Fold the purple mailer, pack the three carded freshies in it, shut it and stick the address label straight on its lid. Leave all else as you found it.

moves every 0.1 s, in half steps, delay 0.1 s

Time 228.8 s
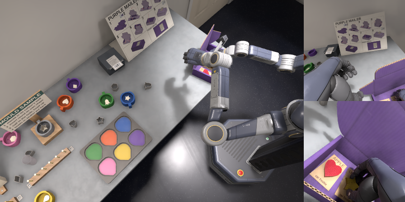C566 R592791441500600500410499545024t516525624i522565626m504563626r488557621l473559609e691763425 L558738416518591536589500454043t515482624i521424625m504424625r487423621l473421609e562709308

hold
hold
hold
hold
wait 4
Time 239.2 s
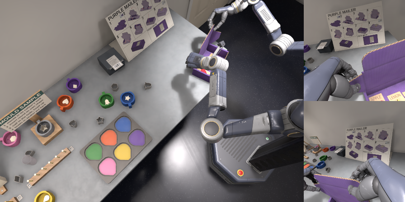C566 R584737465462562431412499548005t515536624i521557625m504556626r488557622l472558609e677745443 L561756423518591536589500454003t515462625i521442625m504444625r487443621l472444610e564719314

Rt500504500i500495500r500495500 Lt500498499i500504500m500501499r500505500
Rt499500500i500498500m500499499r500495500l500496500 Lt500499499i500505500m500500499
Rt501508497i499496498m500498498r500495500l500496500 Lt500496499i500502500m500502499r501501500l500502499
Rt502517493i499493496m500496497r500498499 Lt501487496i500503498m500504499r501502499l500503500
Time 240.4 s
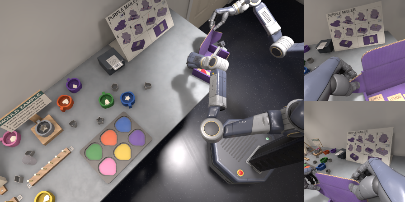C566 R585737464456561435413488548000t515540623i520553625m503551625r488550621l473549610e680750439 L562756423518591536589500454000t515458625i520445625m504446625r488447622l472449610e564718314

R518498491517500532500
R516500492518500531500
R516502492518500534500t501518493i500487495m501496499r500499500
R516504492518500534500
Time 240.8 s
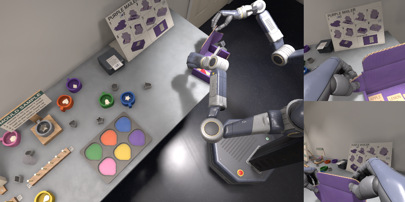C566 R588737463441557443420460544000t516541623i520555626m503551624r488549621l473549610e685758431 L562756423518591536589500454000t515459625i520446625m504446625r488447622l472449610e564718314

R514506493518500534500 Lt502478491m501508496r500504498
R514506493519498533500t499516493i500484493r500499500
R513508491518498531500
R512510492517500532500
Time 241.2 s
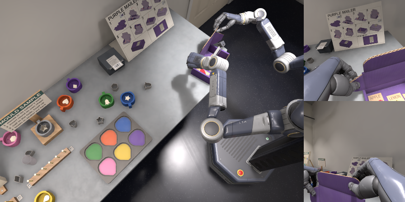C566 R590738462427547450433436537000t518541623i520556626m504550625r488548621l473549609e688763424 L562756423518591536589500454000t515459625i520446625m504446625r487447622l472449610e564719314

R512512492518500534500t496516493m500498498r500499500
R511516495519500533500
R511518495518498531500t495514494m500498499
R508520494518498531500t494513494i499483493r500499500
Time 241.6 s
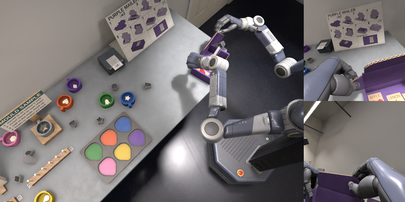C566 R592739460417534456452417527000t519543623i521558627m504550624r488547621l473549610e689766419 L562756423518591536589500454000t515459625i520446625m504446625r487447622l472449610e564719314

R507522496518500534500
R505524497518500534500
R504526499518500531500t492511496i500481493r500499500
R503526501518498531500t492510496i500480493m501496498
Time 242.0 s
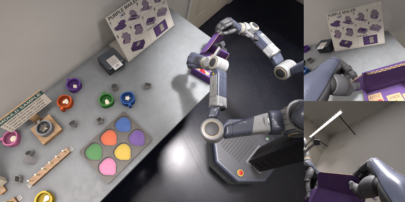C566 R593741460410518460475404514000t519545622i519559626m504551625r488546621l473549609e687765418 L562756423518591536589500454000t515459625i520446625m504446625r487447622l472449610e564719314

R503524498518498531500t491509496i500479492m501494497
R503522498516500528500i500478491r501498499
R502518499512498521500
hold
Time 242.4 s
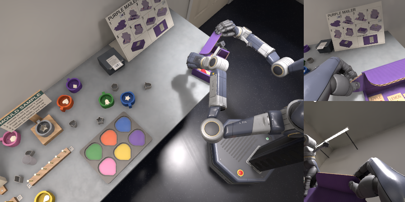C566 R594744460408502461497400502000t518545622i516557626m504552626r487547622l473549609e682762421 L562756423518591536589500454000t515459625i520446625m504447625r487447622l472449610e564719314

R500506500497498495500
R499500498491500482500t491510495i504479491r501496498e519512492
R499496498486500471500
R500494500482498466500
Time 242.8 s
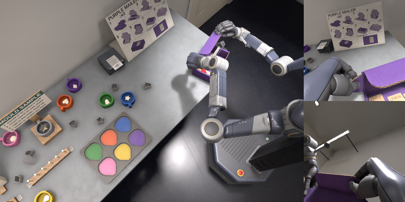C566 R593744460408506461492400505000t517544623i516556626m504552626r488548622l473549609e685764420 L562756423518591536589500454000t515459625i520446625m504447625r487448621l472449610e564719314

R498492501481498467500i504481492 Lt501478491i500509497m500508496
R497492502481500467500
R496490501482500466500i502482493m500494497
R496488501482500466500t493516493i496488495m500496498
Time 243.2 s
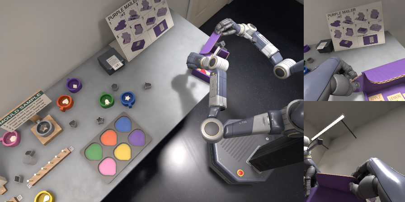C566 R593742460412522459468407518000t516539624i525553625m504551625r488547622l473549609e689766418 L561756423518591536589500454000t515459625i521446625m503447625r487447622l472449610e564719314

R496488501481500467500i496493497m500498499
R495488503482500469500i497491496
R493488504483500468500t496517493i498488495m501497498
R495490503486500471500
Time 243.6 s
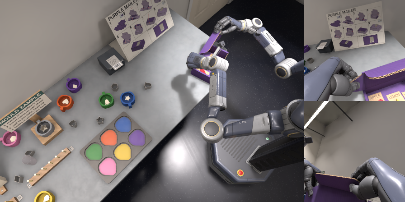C566 R591740461419537454447421529000t513540624i522554626m504551626r488548622l473549609e690765421 L561756423518591536589500454000t515459625i521446625m503447625r487447622l472449610e564719314

R497492502488500479500
R498494501492500488500
Rt498516493r501494497 Lm501509495r501503499
hold
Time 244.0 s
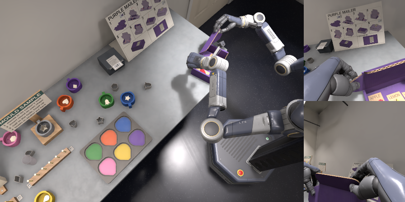C566 R590739461425545451436431535000t513540624i520554625m504552625r488548622l473549609e689764423 L561756423518591536589500454000t515459625i521446625m503447625r487447622l472449610e564719314

hold
Rt499509497i500494497m500498499r501497498
Rt500501500i500501500m500500501r500501500
Rt500499500i500502500m500502500r500502500l500502500
R504498499t500498500i500503500m500503500r500503500l500503500
Rt499496500i500503500m500504499r500504500l500505500
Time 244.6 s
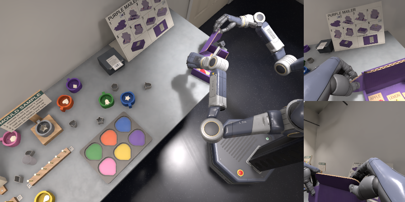C566 R590739461425544451436431535001t513538624i521556626m504553626r488550622l473550609e689764423 L561756423518591536589500454000t515459625i521446625m503447625r488447622l472449610e564719314

R506498501498500501500t500492500i500508500m500510500r500511500l500513501
R512494507t501492500i500508500m500511500r500515500l500516500
R521486513500500500500t502494500r500512500l500512500
R534476518502500499500l500506499
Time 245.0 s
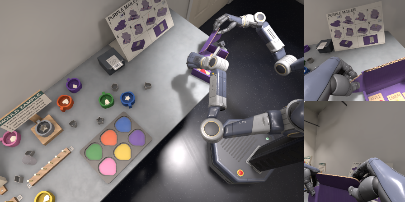C566 R592738462425544451437431536018t513530624i521564625m504563625r488562622l473564610e690764424 L561756423518591536589500454000t515459625i521446625m503447625r488448622l472449610e564719314

R542474523501504497500
R535482520495514489500
R524494511491522482500
R514500503488526482500
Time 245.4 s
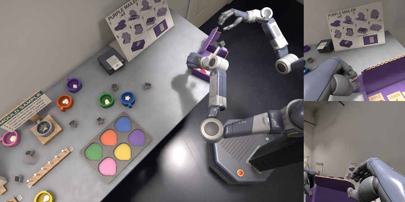C566 R599734467424547455435436542022t515528624i521565625m504566625r488566622l473568609e693764424 L561756423518591536589500454000t515459625i521446625m503447625r488448622l472449610e564719314

R506502498487526480500
R503506498487526480500
R503506498487528480500
R503506498488528479500
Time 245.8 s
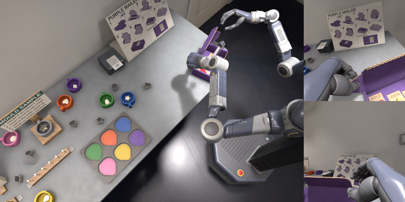C566 R600736468424555465437451560022t515528624i521565625m504566625r488566622l473568609e694766420 L561756423518591536589500454000t515459625i521446625m503447625r488448622l472449610e564719314

R504504499489526481500
R504506499487526480500
R503506498487528480500 Lt501479491i500510496m502510495r500502499
R504504499488528479500
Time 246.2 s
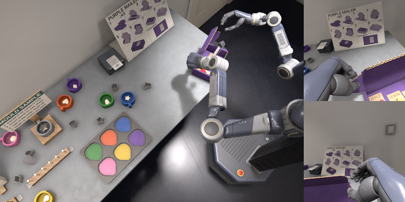C566 R601738468428565477446469579022t515528624i521565625m504566625r488566622l473568609e693767419 L561756423518591536589500454000t515459625i521446625m503447625r488448622l472449610e564719314

R503506501488526479500
R503506501487528480500
R503506501487528480500 Lt500479491m500508495
R503504501488526479500e476484521
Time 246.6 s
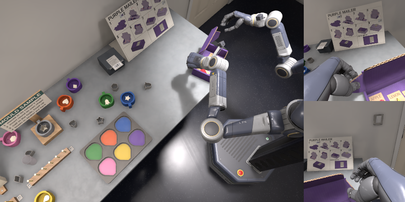C566 R602740469434573483459483589022t515528624i521565625m504566625r488566622l473568609e688764421 L561756423518591536589500454000t515459625i522446625m504447625r488448621l472449610e564719314

R503506498488526479500
R504506499487528480500
R503506501487528480500
R503506501488526479500
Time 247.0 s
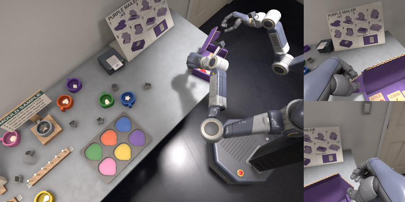C566 R602741469443581489477497597022t515528624i521565625m504566625r488566622l473568609e682760425 L561756423518591536589500454000t515459625i522446625m503447624r488448621l472449610e564719314

R502506499489524481500
R502504499490520485500
R503502501492516488500
hold
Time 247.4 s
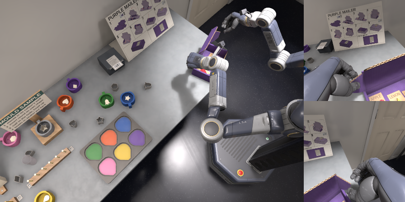C566 R603743469452587491494507600022t515528624i521565625m504566625r488566622l473568609e675756427 L561756423518591536589500454000t515459625i522446625m503447624r488448621l472449610e564719314

hold
hold
R493506504499498498500
R482514509497496495500
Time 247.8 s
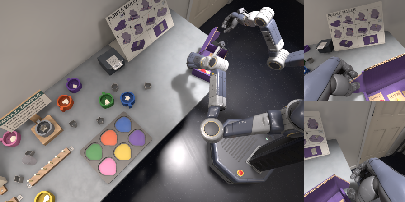C566 R603743469454588491496508600022t515528624i521565625m504566625r488566622l473568609e675755428 L561756423518591536589500454000t515459625i522446625m503447624r488448621l472449610e564719314

R472524512496494493500
R467532512497494495500
R472536509498496497500
R481534503
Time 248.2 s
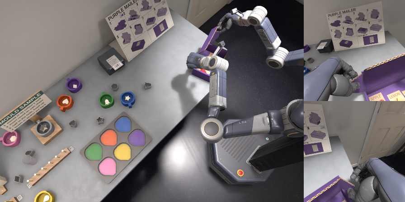C566 R596750472458590487493511599022t515528624i521565625m504566625r488566622l473568609e673754428 L561756423518591536589500454000t515459625i522446625m503447624r488448621l472449610e564719314

R487530499
R492524498
R496514498
hold
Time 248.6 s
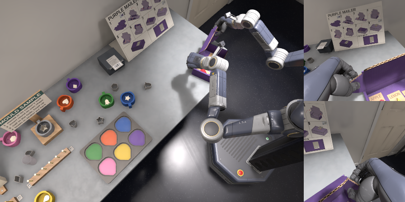C566 R593756472459590486492512599022t515528624i521565625m504566625r488566622l473568609e674755427 L561756423518591536589500454000t515459625i522446625m503447624r488448621l472449610e564719314

hold
hold
Rt500504501i500495500m500495500r500494500l500495500 Lt500480492m501508496r500501499
hold
Rt500504500i500494500m500495500r500494499l500495500
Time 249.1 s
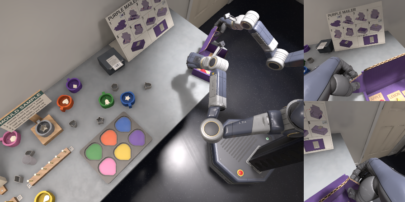C566 R593756472459590486492512599016t515531625i521562626m504562626r488562622l473564609e674755427 L561756423518591536589500454000t515459625i522446625m503447625r487448621l472449610e564719314

Rt500506500i500494500m500495500r500494499l500495500 Lt500481493r500501500
Ri500494500m500495500r500494500l500495500
Rt500505500i500494500m500495500l500495500 Lt500482493
Rt500505500i500494500m500495500r500495500l500495500 Li498509496m501507497
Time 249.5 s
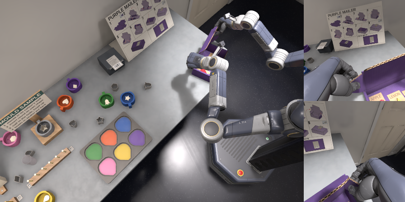C566 R593756472459590486492512599004t515536625i521555626m504556626r488555622l472558609e674755427 L561756423518591536589500454000t515460625i522446625m503447625r487448622l472449610e564719314

Rt500505500m500495500r500496500l500495500
Rt500501500i500497499m500499500r500495500l500494500 L502498499500496500500
R502498499498504501500t501508497i500494498m500499499r500495500l500495500 L503500501500488500500
R502498499497510499500t502516494i499491496m500498498 L504500499500478500500e499498520
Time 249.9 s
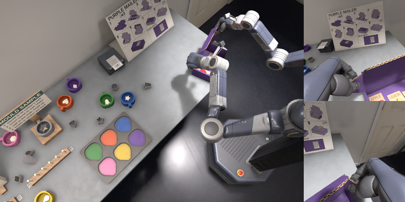C566 R593756472458590486494512599001t515537625i521553626m504553626r487550622l472552609e673755427 L561756423517591537591500458000t515460625i520446625m503447625r487448622l472449610e564719315

R501498497496516501500t502521491i499489495m500496497r500497499 L507498500500470500500
R501498497496520501500t502519492m500497498r501496498 L506498501500464500500
R501500497494522499500t502520492i499488495m500496498l500499500 L506500501502462499500
R501498497493524500500m500497499 L504500502501462497500
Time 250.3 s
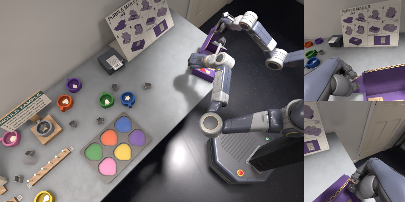C566 R592756472457590489508515598000t515539624i521552626m504552624r487550622l472550609e671754426 L562756424508591541598500482000t514460625i520447625m503447625r487446622l472449610e564720322

R501498497494524502500 L502500506499462496500i500507498r500504498e504498550
R499498498496524501500 L498500511499462496500
R499498498495524503500 L494500513500464493500
R499500498495524503500 L493500514502464492500
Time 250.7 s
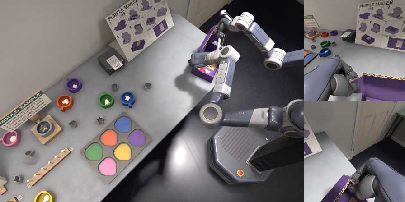C566 R592756472454589494525520595000t515539624i520552626m504552624r488549622l472549609e667752425 L561756426500591542599496510000t514461625i520448625m503447625r486446622l472449610e566720333

R498498497495524503500 L494502513503464491500
R498498497495524503500 L497502514503464491500e513498544
R498500497495524503500 L497502514505464489500i500505497r501503499
R497500495493522504500 L497502514507464488500
